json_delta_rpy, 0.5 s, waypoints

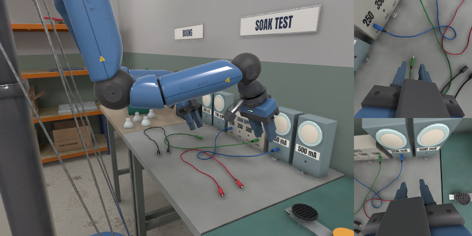R 539 -333 136, 47 6 -88, 12 -99 0, 35. L 527 34 54, 14 -48 -86, -96 -27 0, 34. Base. Camera 11 -802 392, 43 85 -29, 89 -46 -2

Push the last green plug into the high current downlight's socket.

{"right": {"position": {"x": -56.3, "y": -92.7, "z": -1.1}, "rotation": {"roll": 0.0, "pitch": -1.0, "yaw": 4.3}}, "left": {"position": {"x": 0.8, "y": 0.5, "z": -0.6}, "rotation": {"roll": 0.0, "pitch": 0.1, "yaw": -3.0}}}
